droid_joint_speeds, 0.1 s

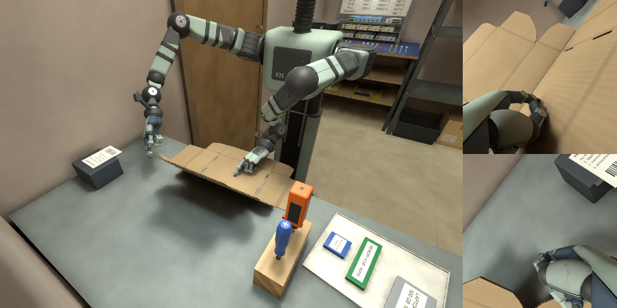R joints 122 40 6 87 -25 -18 62, 600 -255 942, 29 93 -21, 50 -33 -80, 0, tips 28 68 80, 24 91 104, 5 33 55, -8 30 53. L joints 93 -14 42 113 76 66 41, 420 -12 790, 32 -9 -94, -92 21 -33, 0, tips 28 -66 80, 24 -92 102, 5 -33 54, -9 -32 50. Torso joints 721. Base. Camera 998 313 1391, -66 -45 -61, -55 83 -2

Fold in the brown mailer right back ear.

[-0.55, 0.22, 0.31, -0.48, -0.24, -0.82, 0.39, 1.00, 0.000, 0.000, 0.000, 0.000, 0.000, 0.000, 0.000, 0.000, 0.000, 0.000, 0.000, 0.000, 0.01, 0.00, 0.00, -0.01, -0.02, -0.02, -0.02, 1.00, 0.000, 0.000, 0.000, 0.000, 0.000, 0.000, 0.000, 0.000, 0.000, 0.000, 0.000, 0.000, -0.001, 0.000, 0.000, 0.00]
